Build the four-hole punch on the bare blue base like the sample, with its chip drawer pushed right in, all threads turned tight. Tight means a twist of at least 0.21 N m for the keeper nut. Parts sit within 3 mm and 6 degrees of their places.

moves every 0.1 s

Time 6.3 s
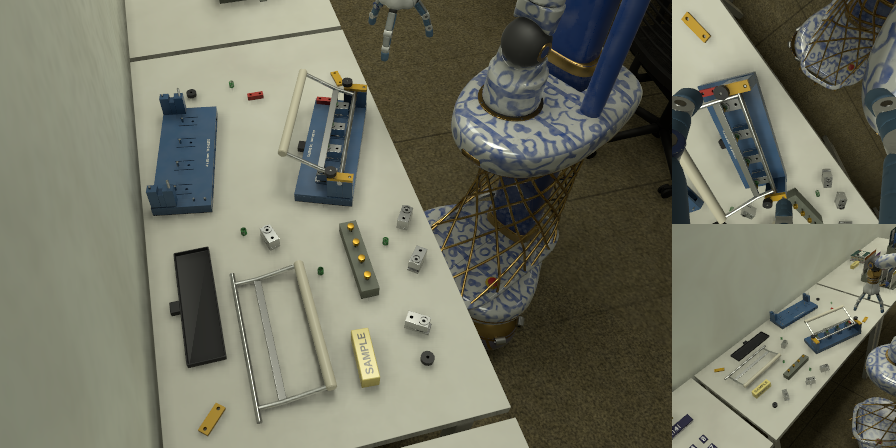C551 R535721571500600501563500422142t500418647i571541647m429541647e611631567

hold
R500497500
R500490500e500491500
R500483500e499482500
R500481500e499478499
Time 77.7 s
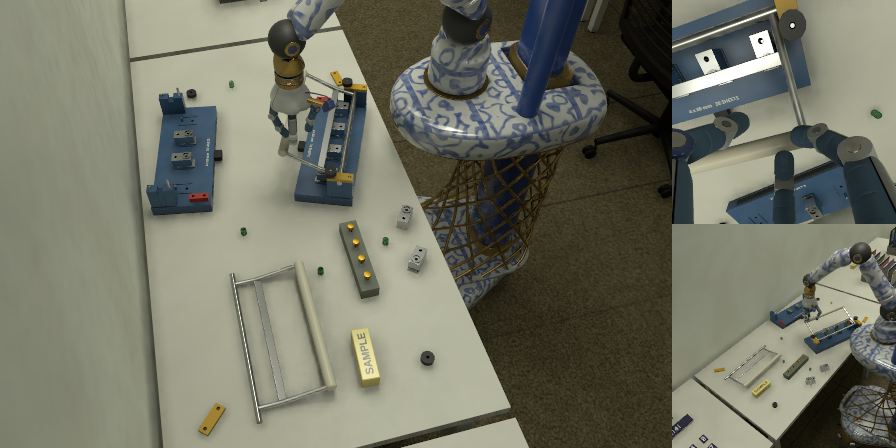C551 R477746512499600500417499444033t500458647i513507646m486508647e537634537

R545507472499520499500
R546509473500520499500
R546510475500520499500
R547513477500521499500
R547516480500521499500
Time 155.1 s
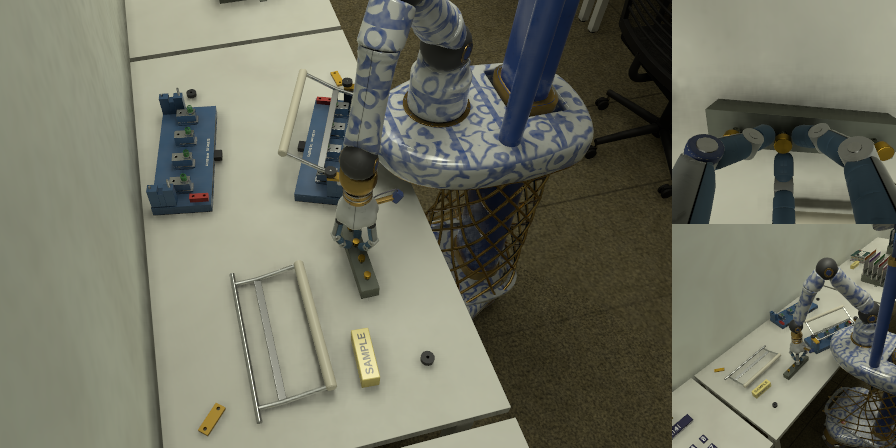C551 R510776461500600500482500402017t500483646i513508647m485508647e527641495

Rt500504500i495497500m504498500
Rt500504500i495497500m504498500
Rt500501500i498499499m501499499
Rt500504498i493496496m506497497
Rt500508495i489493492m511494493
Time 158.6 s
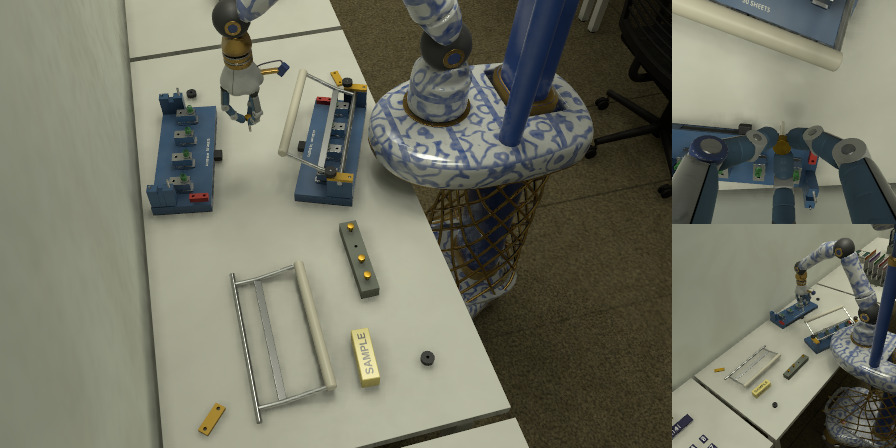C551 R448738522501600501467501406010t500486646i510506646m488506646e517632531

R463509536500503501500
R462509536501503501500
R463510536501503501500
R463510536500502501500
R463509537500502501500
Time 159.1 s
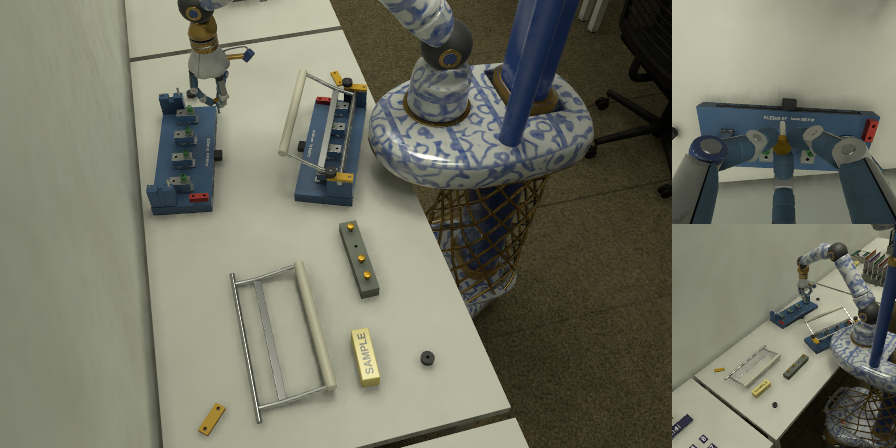C551 R427744542502600501463501407010t500486646i510506646m488506646e501644538

R463509536500503501500
R463510536500503501500
R464511534501503501500
R468512530
R474514525500502501500
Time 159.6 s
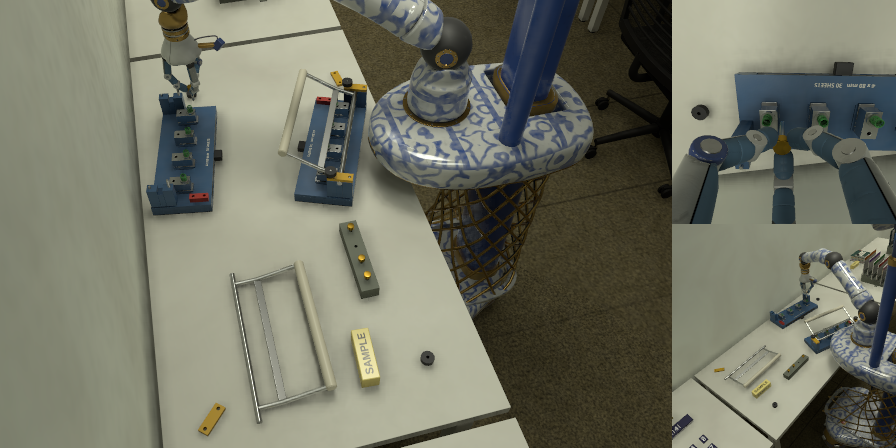C551 R410749560502600501459502409010t500486646i510506646m488506646e486663547

R481515518
R490509509
R497503502
hold
hold
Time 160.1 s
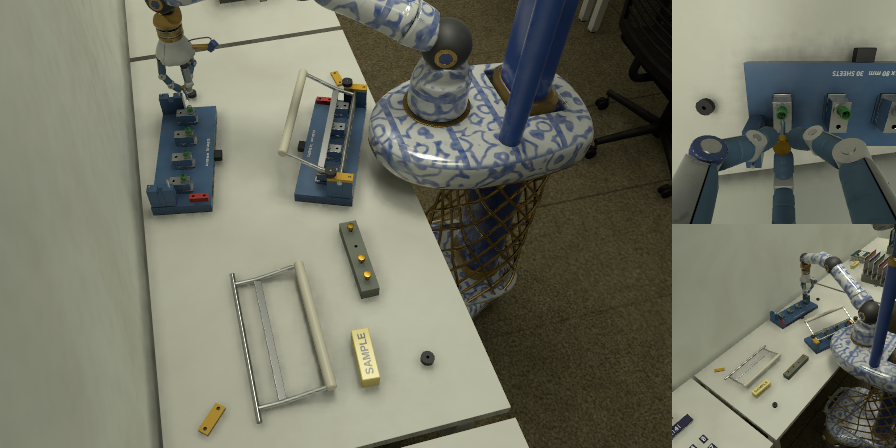C551 R405754565501600501457501410010t500486646i510506646m488506646e482671550

R501506500500500501500
R502512501
R502514501
R501515501
R501514500501500501500
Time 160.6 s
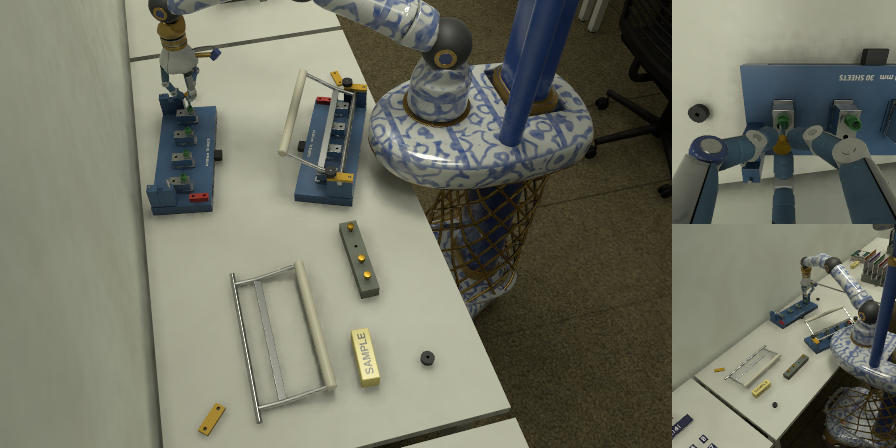C551 R406761565500600501457501410010t500486646i510506646m488506646e482672550

R501512500
R500509500
R500507500
R500504500
hold
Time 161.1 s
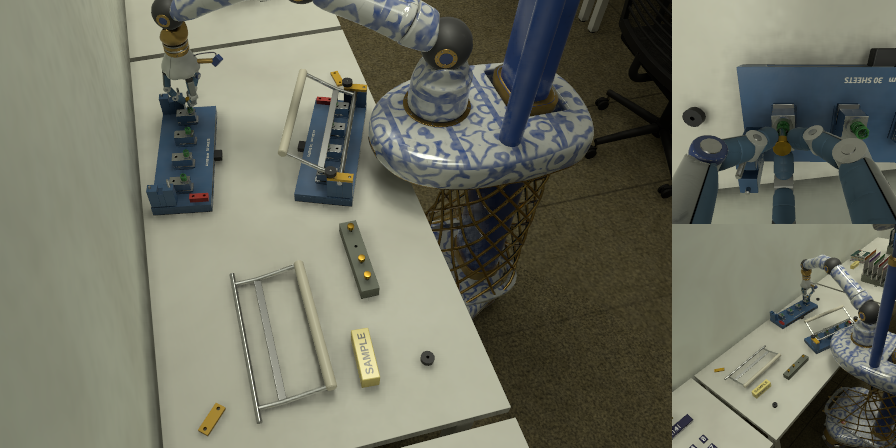C551 R406764565499600502457501410010t500486646i510506646m488506646e481673550

Rm511492494
hold
R500502500
R500497500
R500491500
R500485500
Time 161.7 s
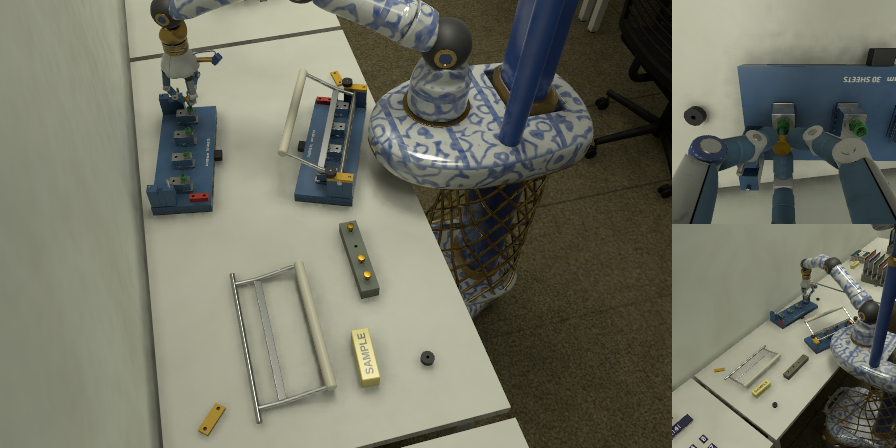C551 R405762565499600502457501410010t500486646i510506646m488506646e482672550

R501483500t500507497i492494496m507495496
R501485500
R500487500i492494495
R500490500
R500494500
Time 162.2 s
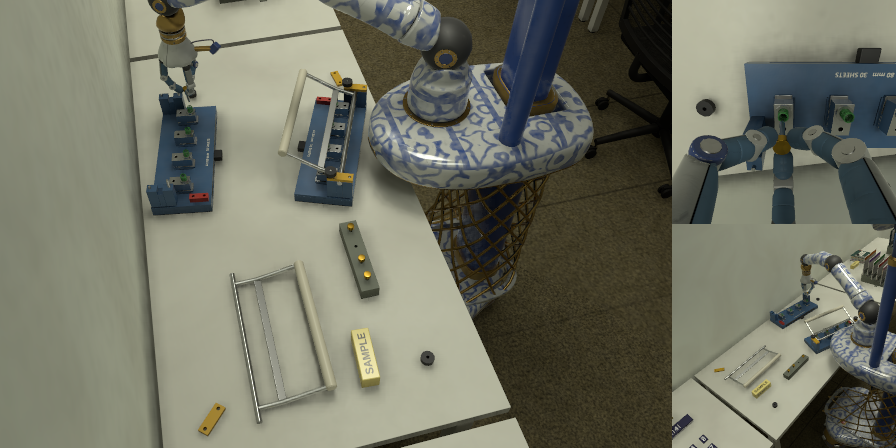C551 R406754565499600502457501410011t500485646i510506646m488506646e483669550

hold
R500499500
hold
hold
R500506500499500499500
R500513500
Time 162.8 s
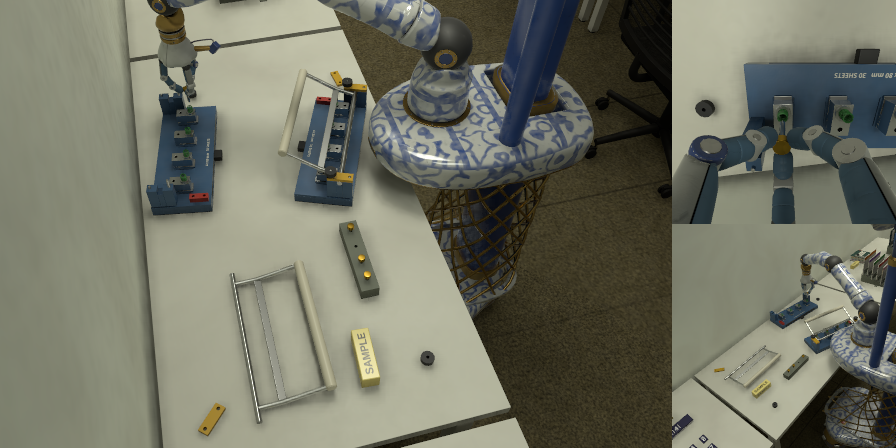C551 R406756565500600501457501410011t500485646i510506646m488506646e483670550

R500515501
R501514500
R501513500
R500512500
R500509500
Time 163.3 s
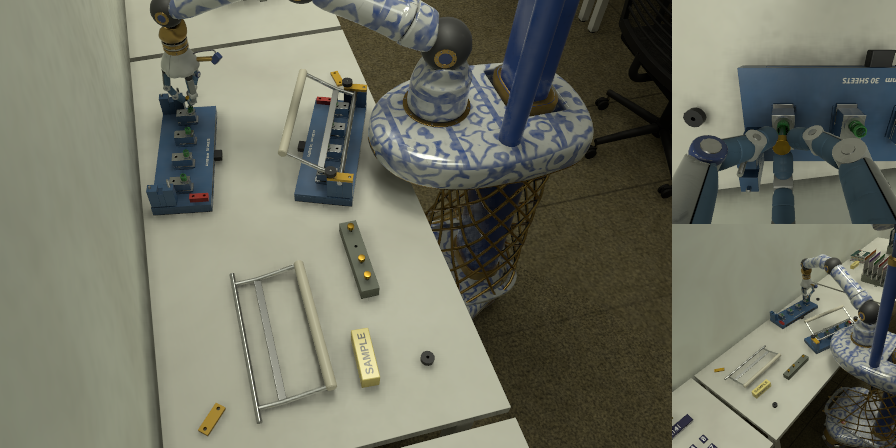C551 R406763565500600501457501410011t500485646i510506646m488506646e481673551

R500507500
hold
R500504500t500509496i491493495m509494496
Rt500510495i490493494m510494494
Rt500511495i489492493m512493494
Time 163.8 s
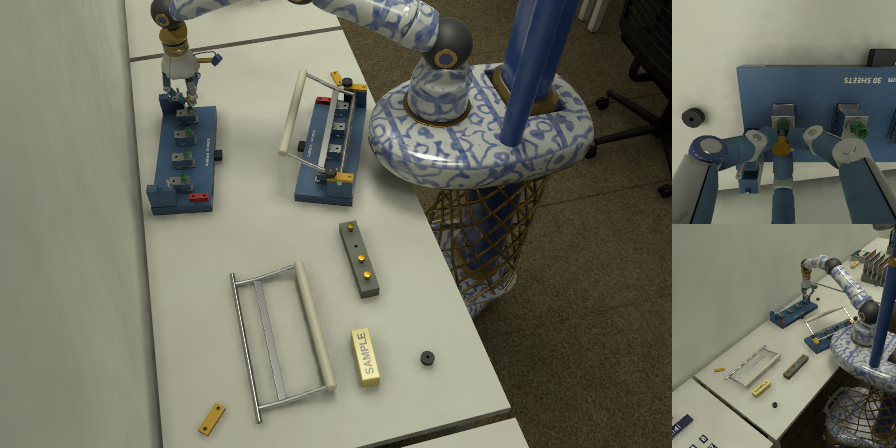C551 R406764565500600501457501410010t500485646i510506646m488506646e481674551

R501503500
R501499500
R500496500
hold
R499498500
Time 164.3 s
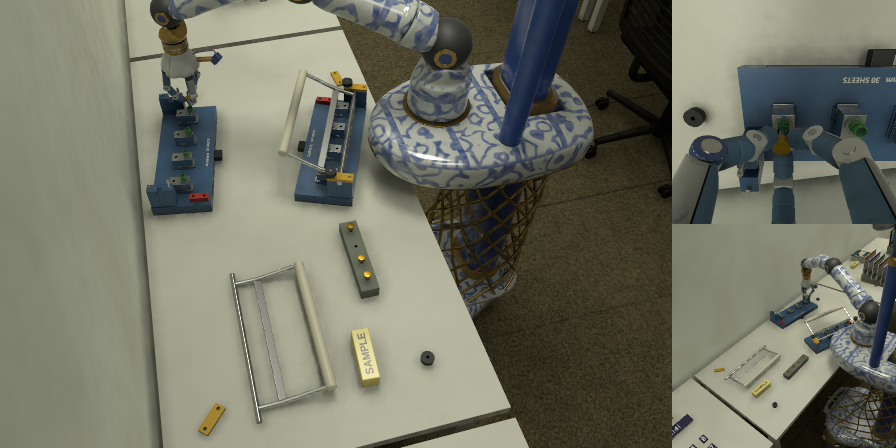C551 R406763565500600501457501410010t500485646i510506646m488506646e481674551

R499501500
R499503500
R500504500
R500504500
hold
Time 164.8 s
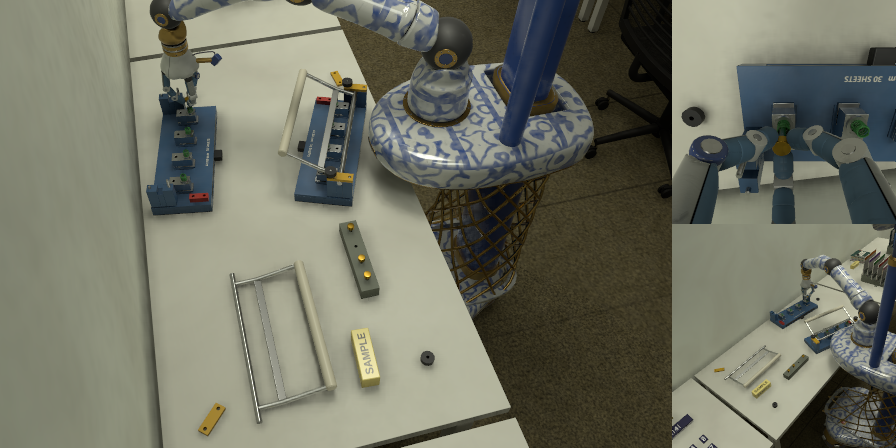C551 R405764565500600501457501410010t500486646i510506646m488506646e481675551

R500504500
hold
hold
R501500500
R501496500
